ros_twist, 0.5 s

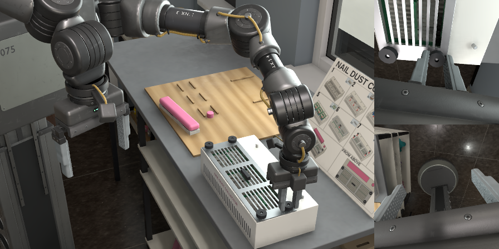R 518 -100 434, 0 0 -100, 0 -100 0, 110. L 625 355 112, 0 0 -100, 48 87 0, 25. Base. Camera 1195 -492 988, -62 56 -54, 68 74 -1

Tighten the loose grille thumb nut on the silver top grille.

right_twist: {linear: {x: 0.000, y: 0.000, z: 0.000}, angular: {x: 0.00, y: 0.00, z: 0.00}}
right_gripper: {position: 0.110}
left_twist: {linear: {x: 0.000, y: 0.000, z: 0.000}, angular: {x: 0.00, y: 0.00, z: -1.93}}
left_gripper: {position: 0.014}
cmd_vel: {linear: {x: 0.000, y: 0.000}, angular: {z: 0.000}}
